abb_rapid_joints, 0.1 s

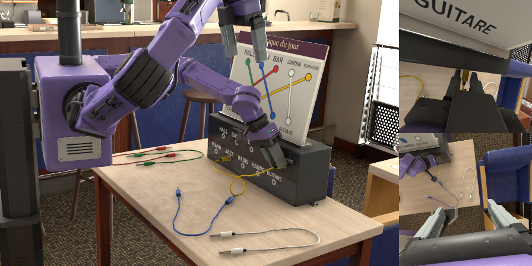R joints 161 65 67 95 49 157 -51, 398 -367 481, 25 3 -97, 25 -97 4, 94. L joints 102 -14 66 53 79 62 -110, 615 -170 124, 44 -23 -87, 20 -92 34, 23. Torso joints 732. Base. Camera -89 -1396 644, 33 90 -30, 94 -34 3
T_ROB_R: MoveAbsJ [160.6,65.3,67.0,94.6,49.2,156.9,-51.0], vmax, fine, tool0;
T_ROB_R: g_MoveTo 94.0;
T_ROB_L: MoveAbsJ [101.9,-13.6,65.7,53.2,79.4,61.8,-110.5], vmax, fine, tool0;
T_ROB_L: g_MoveTo 23.2;
Set_torso [731.9];
Set_base [0.0,0.0,0.0];

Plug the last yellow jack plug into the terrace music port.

T_ROB_L: MoveAbsJ [101.9,-13.8,65.7,53.1,79.4,61.8,-110.5], vmax, fine, tool0;
T_ROB_L: g_MoveTo 24.6;
Set_base [-0.1,0.0,0.0];
